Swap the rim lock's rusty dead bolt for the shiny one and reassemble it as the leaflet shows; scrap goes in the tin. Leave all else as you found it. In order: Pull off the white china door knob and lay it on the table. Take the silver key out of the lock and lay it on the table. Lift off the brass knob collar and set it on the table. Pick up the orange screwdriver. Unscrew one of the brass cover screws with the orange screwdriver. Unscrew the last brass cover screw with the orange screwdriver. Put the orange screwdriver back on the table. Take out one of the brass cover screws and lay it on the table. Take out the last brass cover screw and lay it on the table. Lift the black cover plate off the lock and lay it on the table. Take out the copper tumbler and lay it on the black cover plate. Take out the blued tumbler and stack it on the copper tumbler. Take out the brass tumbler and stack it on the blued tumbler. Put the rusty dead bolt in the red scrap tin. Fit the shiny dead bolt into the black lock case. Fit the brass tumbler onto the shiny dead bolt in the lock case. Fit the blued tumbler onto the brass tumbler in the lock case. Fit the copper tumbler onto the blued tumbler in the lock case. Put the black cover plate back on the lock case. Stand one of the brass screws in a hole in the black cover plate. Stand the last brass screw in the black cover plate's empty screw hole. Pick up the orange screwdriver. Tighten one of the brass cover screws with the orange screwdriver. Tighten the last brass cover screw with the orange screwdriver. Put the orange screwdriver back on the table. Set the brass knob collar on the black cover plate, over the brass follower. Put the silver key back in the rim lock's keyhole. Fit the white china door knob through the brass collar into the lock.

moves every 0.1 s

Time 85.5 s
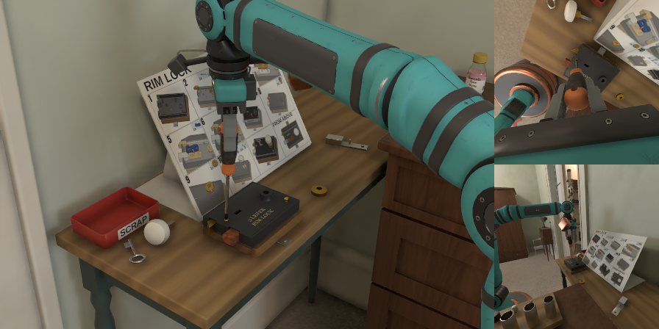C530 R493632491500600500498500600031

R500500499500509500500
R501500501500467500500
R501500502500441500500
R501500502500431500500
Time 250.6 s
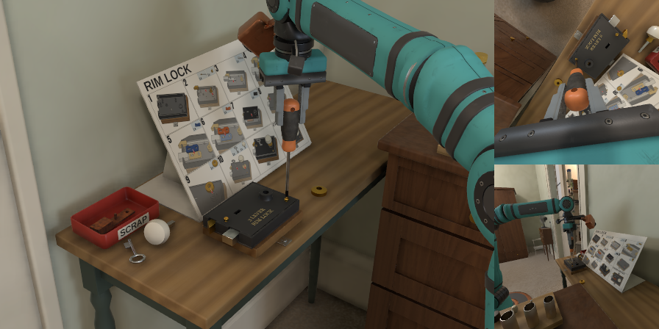C530 R520630510500600500405500469031

R498498498500428500500
R498498497500428501500
R498498497500428501500
R498499496500428500500
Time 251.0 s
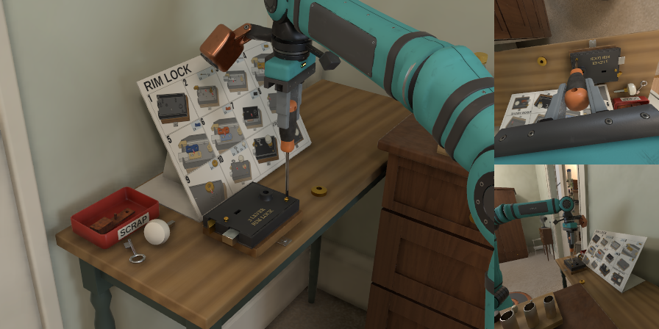C530 R520630510500600500458500409031

R499499496500428500500
R500500496500428500500
R501502496500428500500
R501503496500428500500
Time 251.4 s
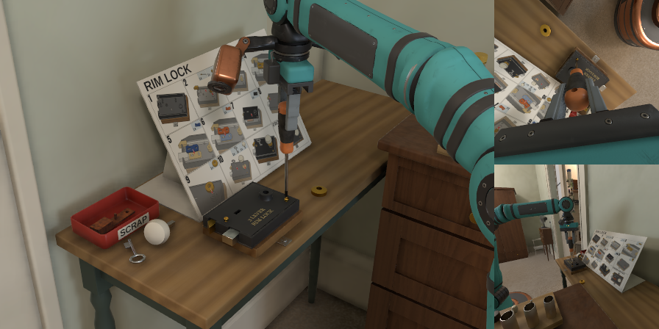C530 R519631509499600501537501407031

R502503496500428499500
R502503496500429499500
R502503497499429499500
R502503498499449499500
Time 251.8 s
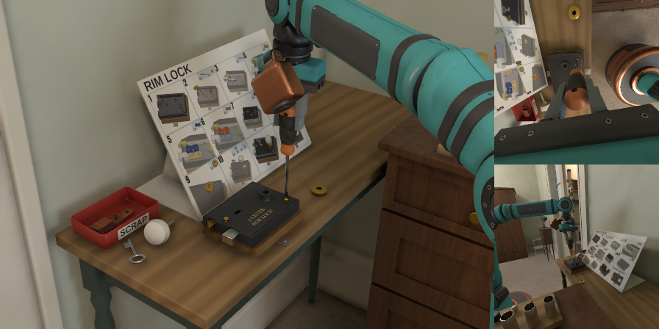C530 R520631508499600501593501463031

R500503499499491499500
R499503500499532500500
R498503500499558500500
R499504501499569500500
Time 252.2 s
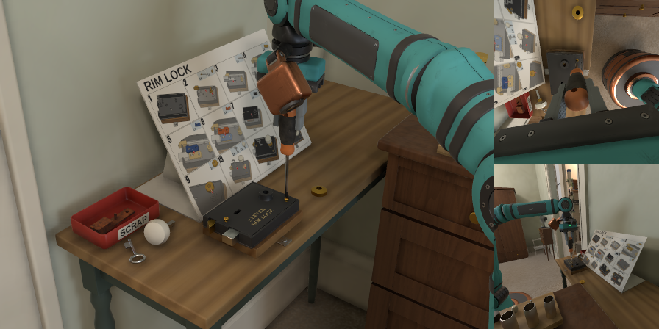C530 R520631508500600501589501454031

R499504502499572500500
R500504502499573500500
R501504502499573500500
R501504502499573500500
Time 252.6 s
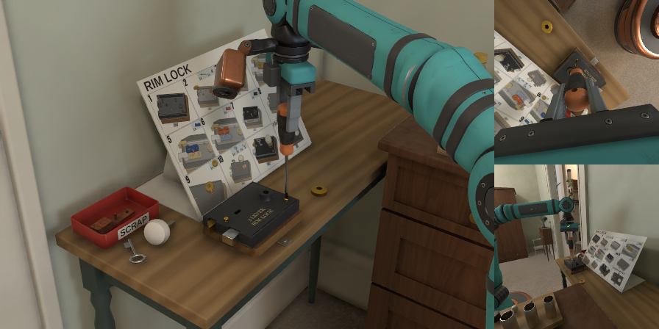C530 R519631509500600500538500407031

R501502502501573500500
R502502502501573500500
R503502502500573500500
R503501502500573500500
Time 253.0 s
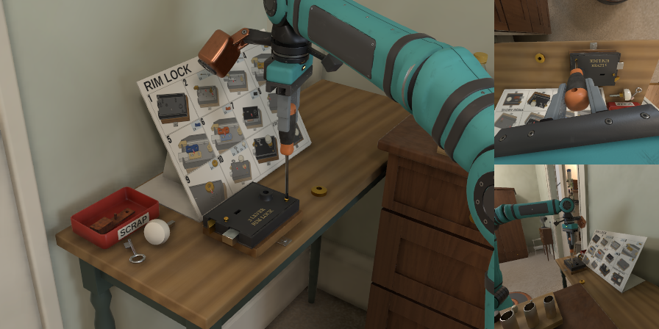C530 R520632510500600500449500414031

R503501501500573500500
R504501500500573499500
R504501499500573499500
R504501498500573500500
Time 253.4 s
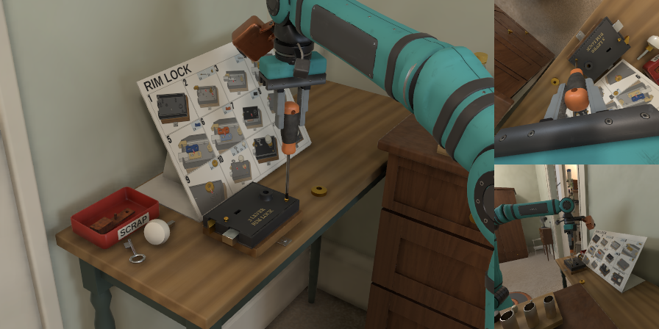C530 R521632511499600500402499478031

R504501498500573499500
R503501497500573499500
R502501497500573499500
R502501496500573500500
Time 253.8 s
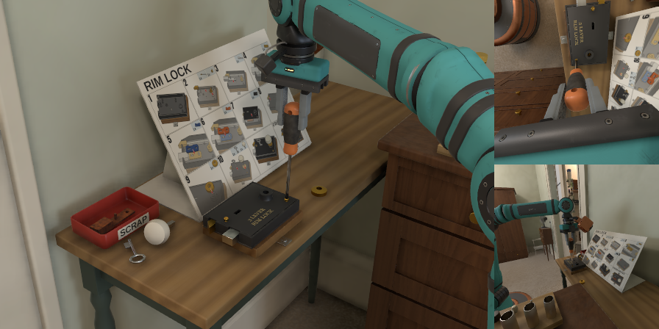C530 R522632510500600500417500556031

R502501496499573500500
R501501496499573500500
R500501496499573500500
R499501496499566500500
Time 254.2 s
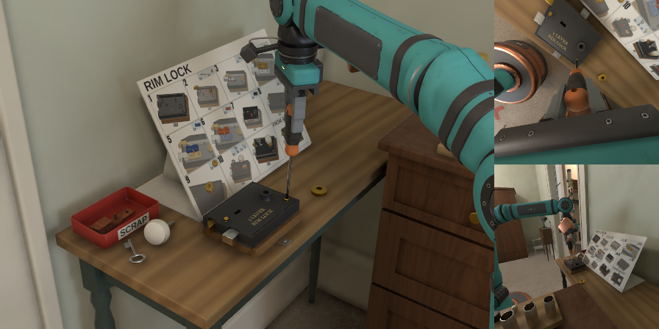C530 R522632509500600500484500599031

R499501497500545500500
R500501498500524500500
hold
hold
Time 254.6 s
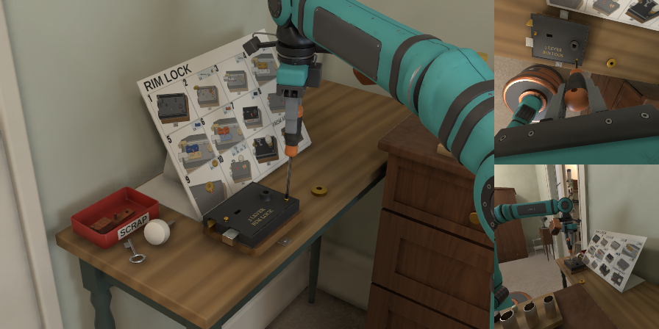C530 R522632508500600500523500597031

hold
R500497498500523501500
R499494497500543501500
R499493498500527501500
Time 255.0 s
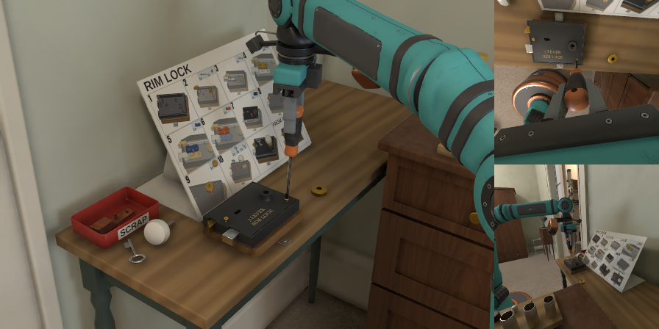C530 R522632508500600500542500591031

R500493499500489501500
R502495501500454500500
R502498502500436500500
R502499503501431500500
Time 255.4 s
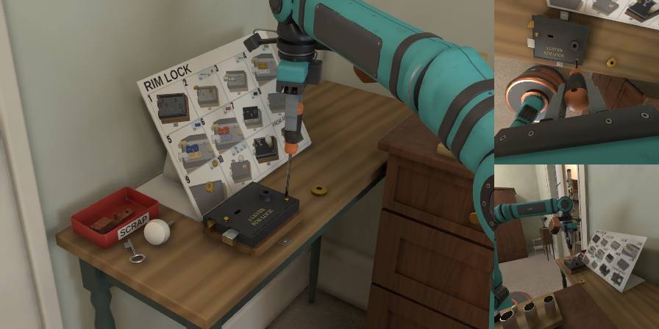C530 R522630509500600500515501599031

R501499502501429500500
R500498502501428500500
R499498502501428500500
R499498502500428500500
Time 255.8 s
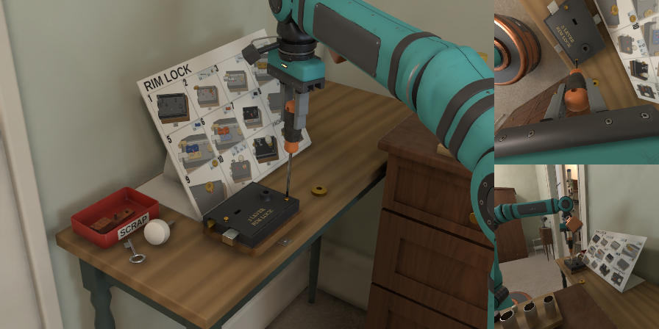C530 R522630510500600500447500585031

R499499502500428501500
R498499501500428501500
R498499500500428501500
R497499500501428501500
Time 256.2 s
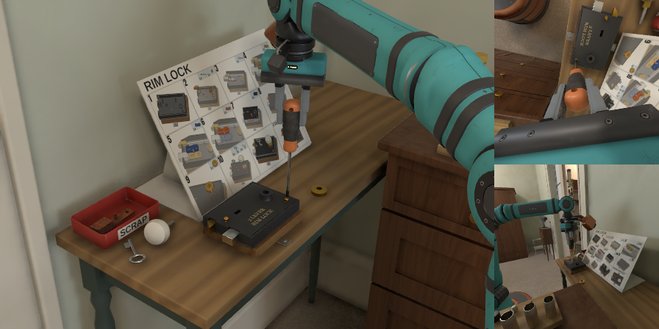C530 R521630510500600500400500509031

R497499499500428500500
R497499499500428500500
R497498498500428500500
R498498497500428501500
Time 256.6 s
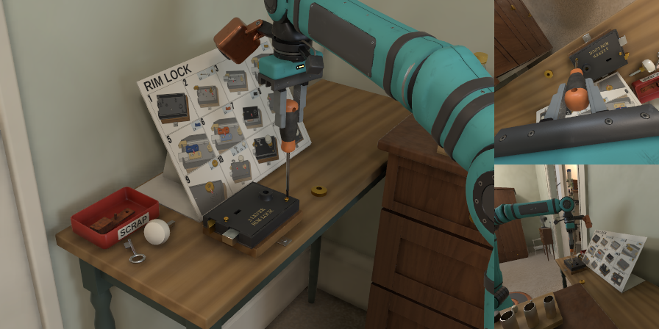C530 R520630510500600500425500433031

R498498497500429501500
R499499496500429500500
R499499496500428500500
R500500496500428500500
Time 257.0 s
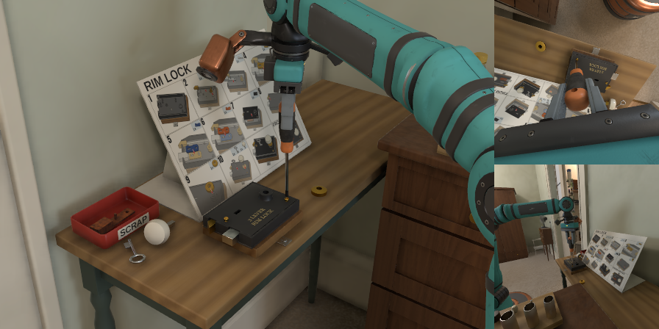C530 R519630510500600501497501400031

R500501496499428500500
R501503496499428500500
R502504496500428499500
R502503496500428500500
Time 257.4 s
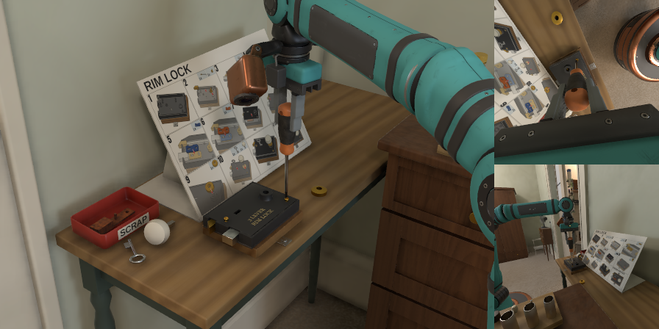C530 R519631508499600500571501429031

R502503496500428499500
R502503498499449499500
R500503499499491500500
R499504500499533500500
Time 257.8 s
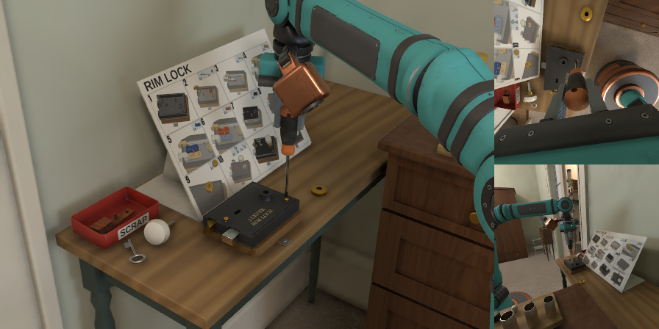C530 R520631508500600501598500481031

R498504501499559500500
R498504501499569500500
R499504502499572500500
R500504502500572500500
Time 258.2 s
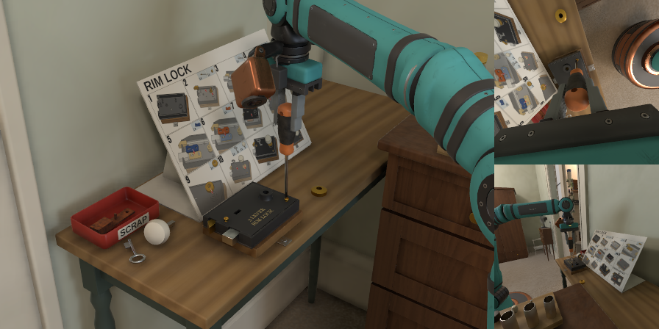C530 R519631509500600500563500423031

R501504502500573500500
R501504502500573500500
R502504502499573500500
R502502503500573500500
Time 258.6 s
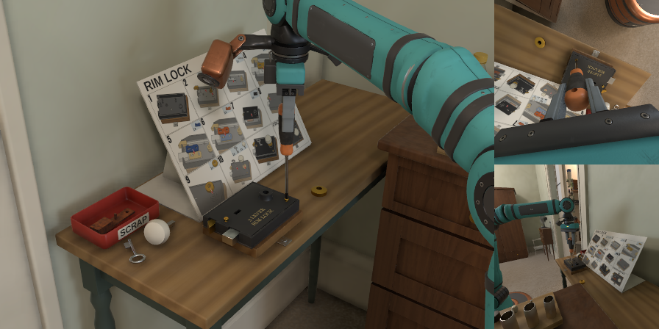C530 R519632510500600499488499401031

R503502502501573500500
R503502501501573500500
R504502501501573500500
R504501500500573500500
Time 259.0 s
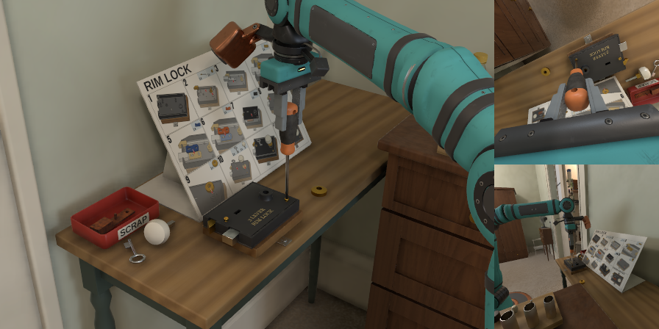C530 R520632510499600500419499441031

R504501500500573500500
R503501499500573499500
R503501498500573499500
R503501497500573499500
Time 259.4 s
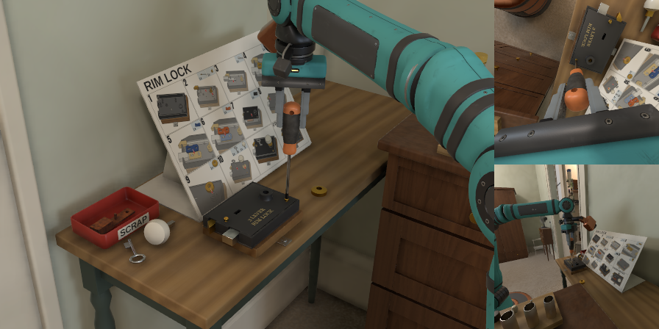C530 R521632510500600500402500519031

R503501497500573500500
R502501496500573500500
R501501496499573500500
R501501496499573500500
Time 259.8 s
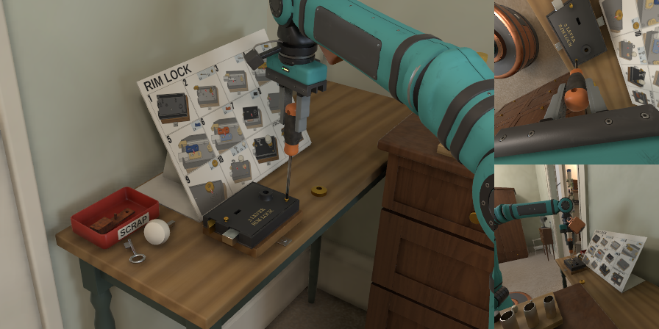C530 R522632510500600500446499584031

R500501496499573500500
R500501496500566500500
R499501497500546500500
hold
